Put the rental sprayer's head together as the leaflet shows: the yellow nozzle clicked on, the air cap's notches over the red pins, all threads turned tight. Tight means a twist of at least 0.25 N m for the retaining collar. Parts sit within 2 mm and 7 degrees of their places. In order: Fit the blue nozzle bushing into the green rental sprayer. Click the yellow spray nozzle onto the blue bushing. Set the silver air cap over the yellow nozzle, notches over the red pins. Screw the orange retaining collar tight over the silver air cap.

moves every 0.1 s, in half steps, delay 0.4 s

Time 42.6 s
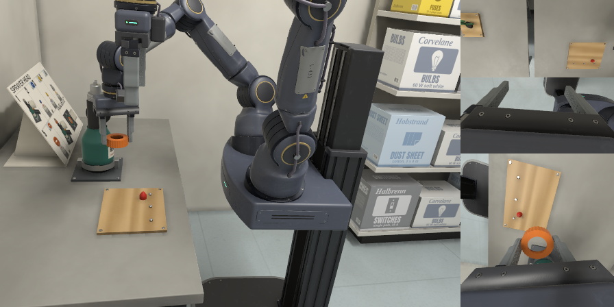C522 R427597495501600500415501447059e464513559 L463538404500600500486500599110e535492433

R472446544500460500500
R474444546500460500500
R472444547500460500500
R472444550500460500500
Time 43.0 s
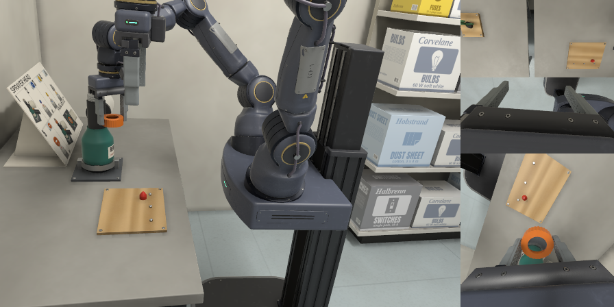C522 R422586504501600500433501425059e466512566 L463538404500600500486500599110e535492433

R471450551501460501500
R469456552501460501500
R469462550500460500500
R468470551500460500500
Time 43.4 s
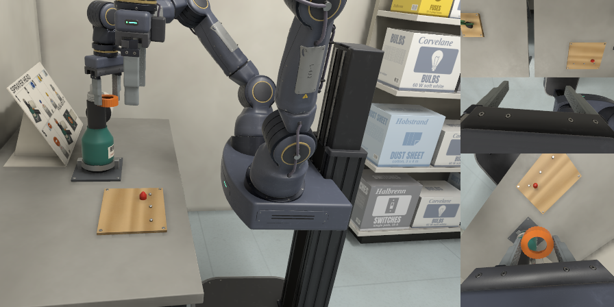C522 R416576512501600500454500411059e467511572 L463538404500600500486500599110e535492433

R468476554500458500500
R469484552500460500500
R469490552500462500500
R471496551500464500500
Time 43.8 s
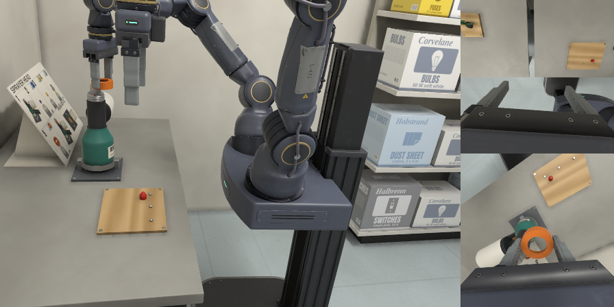C522 R410567522500600500481500402059e467511575 L463538404500600500486500599110e535492433

R477500540500470500500
R485502528500478500500
R494500514
R498500507
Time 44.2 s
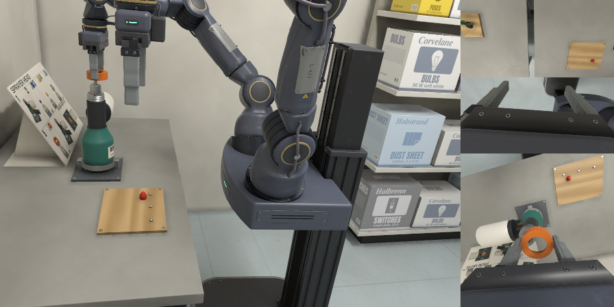C522 R402563534500600500512500401059e466513579 L463538404500600500486500599110e535492433

hold
hold
hold
hold
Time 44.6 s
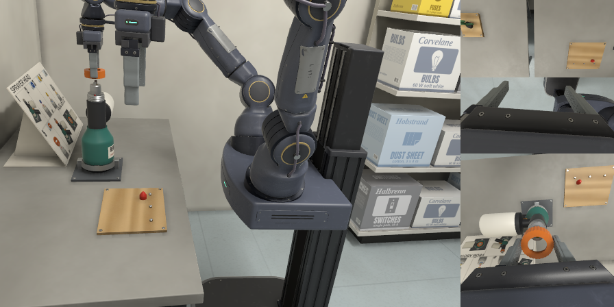C522 R399564539501600500525500403059e464515580 L463538404500600500486500599110e535492433

R503498500
R504498499
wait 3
R501502501499492501500e495508507
R501506501499486501500
R503512503500478500500
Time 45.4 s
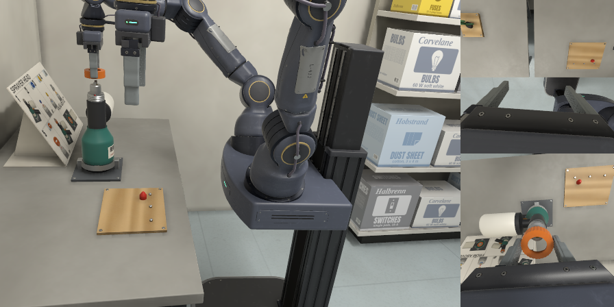C522 R399564539501600500525500403059e464515580 L463538404500600500486500599110e535492433

R503514503500476500500
R501522501500482500500
R501528501500490500500
R503532500
R503536500
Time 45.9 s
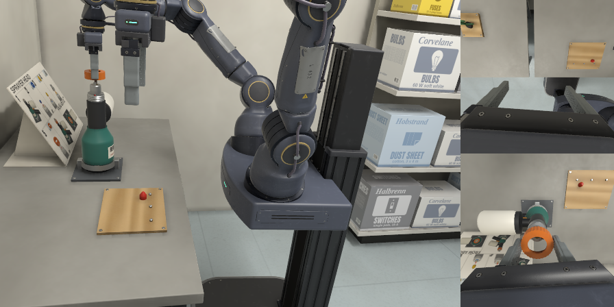C522 R399565539500600500533500406059e464516582 L463538404500600500486500599110e535493433

R501538501
R501534501
R501524501
R504514502
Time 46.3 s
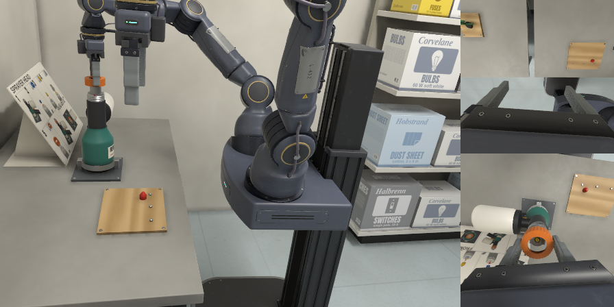C522 R399571539500600500542500409059e463518583 L463538404500600500486500599110e535493433

hold
hold
R501502501499526501500
R501502501499558501500
